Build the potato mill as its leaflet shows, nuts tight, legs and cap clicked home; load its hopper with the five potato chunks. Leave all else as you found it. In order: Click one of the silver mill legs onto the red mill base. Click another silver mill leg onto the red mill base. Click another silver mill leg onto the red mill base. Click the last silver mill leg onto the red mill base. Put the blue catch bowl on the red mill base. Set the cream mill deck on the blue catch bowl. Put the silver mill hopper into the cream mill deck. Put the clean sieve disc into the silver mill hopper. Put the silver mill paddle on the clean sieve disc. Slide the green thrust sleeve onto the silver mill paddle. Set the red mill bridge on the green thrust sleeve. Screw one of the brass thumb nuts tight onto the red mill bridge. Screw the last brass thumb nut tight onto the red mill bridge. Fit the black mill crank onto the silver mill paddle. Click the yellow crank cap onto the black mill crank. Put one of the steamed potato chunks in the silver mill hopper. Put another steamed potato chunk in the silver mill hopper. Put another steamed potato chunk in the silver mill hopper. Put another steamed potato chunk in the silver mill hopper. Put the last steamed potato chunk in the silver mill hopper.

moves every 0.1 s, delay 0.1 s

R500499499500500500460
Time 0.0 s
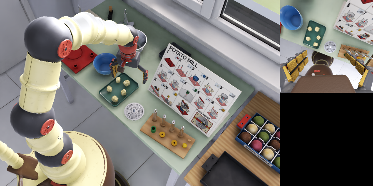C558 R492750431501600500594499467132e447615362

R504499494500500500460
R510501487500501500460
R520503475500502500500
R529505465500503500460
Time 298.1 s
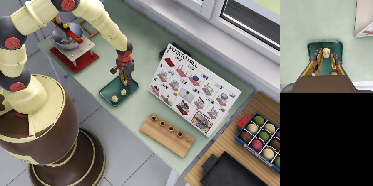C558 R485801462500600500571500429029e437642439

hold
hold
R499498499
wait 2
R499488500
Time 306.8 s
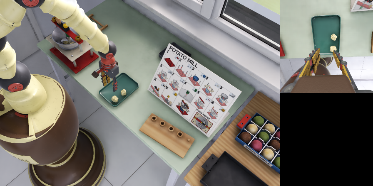C558 R467785442497600500571502430050e418626424

R506508489
hold
hold
hold
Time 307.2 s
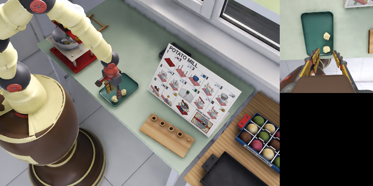C558 R470790436499600500571501430050e423629423

hold
hold
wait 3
R498509499500500500497
R498519499
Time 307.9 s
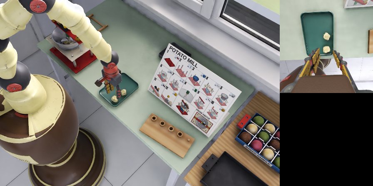C558 R470790436500600500571500430050e424630423

R498526499
R500522499500500499507
R498514499
hold
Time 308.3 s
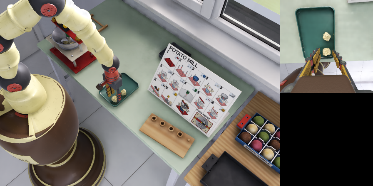C558 R470799436499600500571500430047e430635425

hold
R499498499500501500480
hold
hold
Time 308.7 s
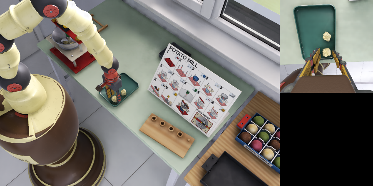C558 R470801436500600500571500430047e430636425

hold
hold
hold
hold
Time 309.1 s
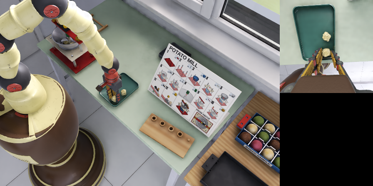C558 R470801436500600500571500429033e431636425

hold
R499498500500500500493
hold
R499498499500500500504
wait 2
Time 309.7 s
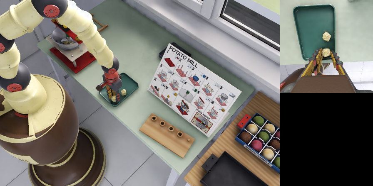C558 R470801436500600500571500429032e431636425

hold
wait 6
R499488500
R499478502
R495467508
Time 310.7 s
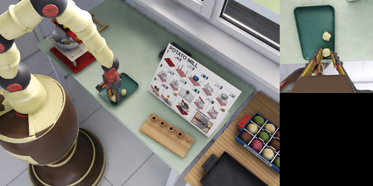C558 R470797436500600500571500429032e427633424

R488463516500501501500
R481460528499502502500
R475459538499503504500
R472459544499503505500
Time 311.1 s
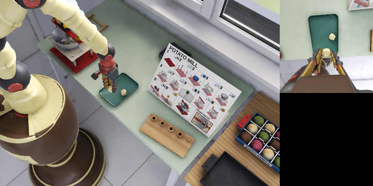C558 R465784444499600499569500428032e418626425

R471458546500503505500
R471458546500503505500
R470458546500504505500
R470457546500504505500
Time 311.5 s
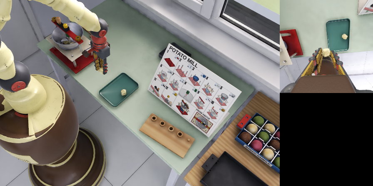C558 R452765465493600497565502424032e401617428

R470457546500504505500
R471457546500503505500
R471459547500503505500
R470462549500504505500
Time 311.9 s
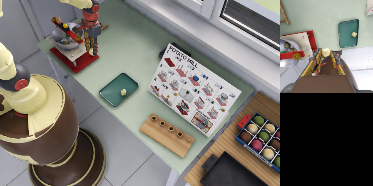C558 R441749484488599497562505421032e393613429

R468469551500504506500
R467479552500504506500
R467491552500504506500
R468501550500504505500
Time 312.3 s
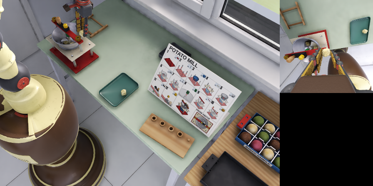C558 R428740505482598496557507418032e392614436

R471508546501504504500
R477515536501503504500
R482520527
R488521518501502502500
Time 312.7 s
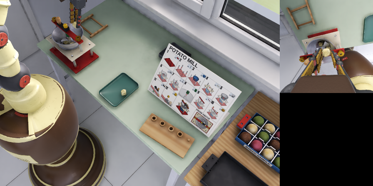C558 R418746521477597496554509416032e394618447

R492518513
R496511506501501501500
hold
hold
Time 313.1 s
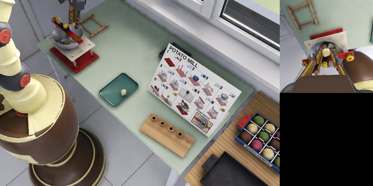C558 R416751524476597497552511415032e395620451

hold
hold
hold
R501499499
hold
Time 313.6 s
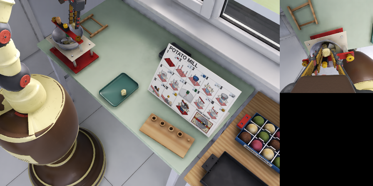C558 R416751524476597497552511415032e395620451

hold
hold
R498509498
R495520498
R492531498
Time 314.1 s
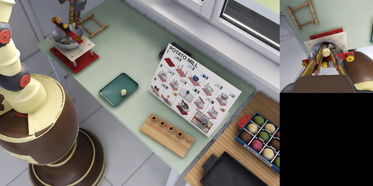C558 R416753524476597497552511415032e396621453

R492533498
R493531497
R494522498
R496511498
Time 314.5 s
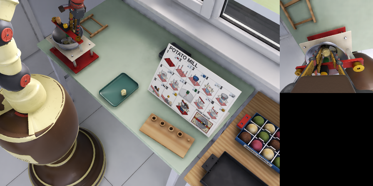C558 R413766524476597497552511415032e398626459

hold
hold
hold
hold
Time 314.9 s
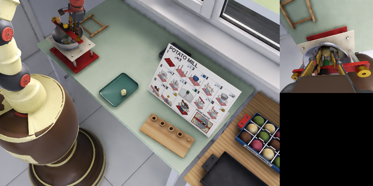C558 R412768524476597498552511415032e398626459

R501499499500500500514
R501498499500500500509
hold
R500498499
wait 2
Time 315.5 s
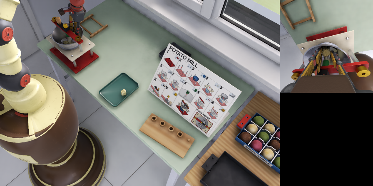C558 R412768524476597497552511415038e398626459

hold
hold
hold
hold
R503489499
